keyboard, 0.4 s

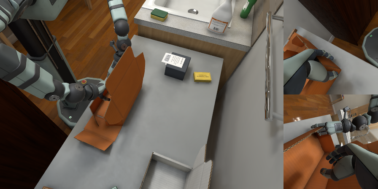R -139 656 413, 38 92 -3, 36 -12 92, 24, tips 13 22 104, 18 58 106, 3 57 106, -11 58 102. L -140 740 595, 4 98 19, 57 -18 80, 19, tips 9 -31 105, 23 -76 104, 3 -47 96, -10 -43 93. Base. Camera 773, 0 84 54, 100 0 0

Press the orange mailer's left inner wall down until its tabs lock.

R> a25 f4 s60 k14 q11 j2 L> x15
